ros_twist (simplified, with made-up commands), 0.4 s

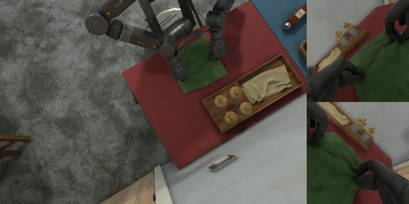R 279 -317 794, -1 1 -100, 100 -8 -2, 0, tips 17 53 121, 23 67 125, 6 61 124, -10 43 56, -22 42 51. L 316 -127 795, -2 1 -100, -95 32 2, 0, tips 16 -49 124, 24 -52 126, 6 -48 125, -10 -42 56, -22 -42 51. Base. Camera 454 -646 2057, -12 11 -99, 66 75 0

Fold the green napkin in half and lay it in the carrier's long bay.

right_twist: {linear: {x: 0.000, y: -0.001, z: 0.013}, angular: {x: 0.00, y: 0.00, z: 0.00}}
right_gripper: {position: 0.000}
right_thumb: {thumb_x: -0.002, thumb_y: -0.005, thumb_z: 0.003}
right_index: {index_x: 0.000, index_y: 0.005, index_z: 0.000}
right_middle: {middle_x: 0.000, middle_y: 0.002, middle_z: 0.003}
right_ring: {ring_x: 0.000, ring_y: 0.000, ring_z: 0.000}
right_little: {little_x: 0.000, little_y: 0.000, little_z: 0.000}
left_twist: {linear: {x: 0.000, y: 0.001, z: 0.019}, angular: {x: 0.00, y: 0.00, z: 0.00}}
left_gripper: {position: 0.000}
left_thumb: {thumb_x: -0.004, thumb_y: 0.076, thumb_z: 0.023}
left_index: {index_x: 0.008, index_y: -0.056, index_z: 0.016}
left_middle: {middle_x: 0.005, middle_y: -0.056, middle_z: 0.015}
left_ring: {ring_x: 0.000, ring_y: 0.006, ring_z: 0.008}
left_little: {little_x: 0.001, little_y: 0.000, little_z: 0.006}
cmd_vel: {linear: {x: 0.000, y: 0.000}, angular: {z: 0.000}}
